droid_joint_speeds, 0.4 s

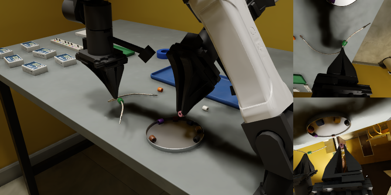R joints 66 42 74 13 77 -4, 272 269 70, 11 79 -60, -98 20 8, 11. L joints 2 33 76 68 91 -3, 444 292 62, 6 1 -100, 8 100 2, 0. Camera -32 698 358, 61 -65 -45, -75 -66 -5

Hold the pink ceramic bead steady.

[-0.12, -0.18, 0.35, -0.34, -0.31, -1.11, 0.87, 0.07, 0.13, -0.23, 0.20, 0.11, 0.25, 1.00]
